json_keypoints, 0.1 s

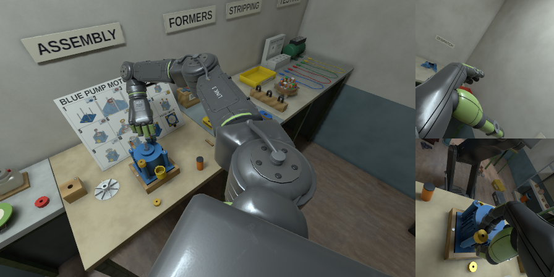R 446 -416 961, -4 7 -100, -65 75 8, 26, tips 15 26 124, 23 67 125, 6 67 125, -10 40 66, -22 39 59. L 434 335 1411, 95 -26 -16, -30 -91 -29, 96, tips 15 12 123, 21 -106 124, 4 -106 125, -13 -107 122, -28 -104 102. Base. Head -65 45. Camera 57 -74 1428, 30 -64 -71, -91 -43 0
{"right": {"points": [450.8, -424.3, 1081.0, 460.6, -433.6, 959.6, 430.5, -398.9, 963.2], "thumb": [14.6, 26.3, 123.9], "index": [23.4, 67.4, 125.3], "middle": [6.2, 67.3, 125.1], "ring": [-9.9, 40.4, 65.8], "little": [-21.5, 38.8, 59.0]}, "left": {"points": [320.1, 366.1, 1430.2, 416.9, 281.9, 1394.2, 451.7, 387.3, 1428.0], "thumb": [15.0, 12.0, 123.1], "index": [21.1, -105.6, 124.2], "middle": [4.0, -106.2, 125.3], "ring": [-12.6, -106.9, 121.5], "little": [-28.2, -104.4, 102.2]}, "base": [0.0, 0.0, 0.000], "head": [-1.131, 0.792]}

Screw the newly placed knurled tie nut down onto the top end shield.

{"right": {"points": [453.6, -419.0, 1081.0, 466.1, -423.6, 959.6, 423.6, -408.0, 963.1], "thumb": [14.0, 26.5, 123.9], "index": [23.3, 67.4, 125.3], "middle": [6.2, 67.4, 125.1], "ring": [-9.9, 40.5, 66.0], "little": [-21.4, 38.9, 58.6]}, "left": {"points": [319.6, 366.7, 1430.0, 416.4, 282.4, 1394.2, 451.2, 387.8, 1428.0]}, "base": [-0.1, -0.1, 0.000]}
